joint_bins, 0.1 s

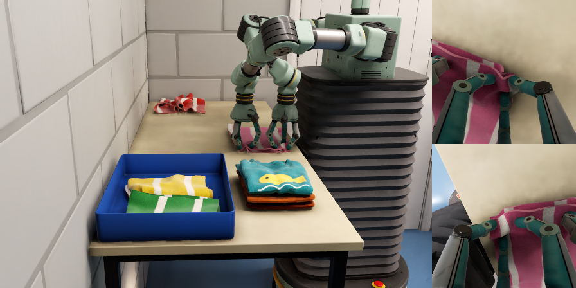R joints 96 -15 -118 105 -112 71 -36, 302 126 20, 0 0 -100, 71 -70 0, 36, tips 0 -23 147, 27 14 146, -22 11 147. L joints 99 24 -125 109 -112 68 110, 442 118 21, 0 0 -100, 70 71 0, 32, tips 0 20 147, 23 -12 147, -22 -12 147. Torso joints 330. Base. Camera 660 1574 506, -8 -95 -31, -100 8 1

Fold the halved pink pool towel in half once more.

128 129 128 128 128 128 127 56 128 129 128 128 128 128 129 128 128 128 128 128 128 128 128 129 39 128 126 128 127 129 128 129 128 128 128 128 128 128
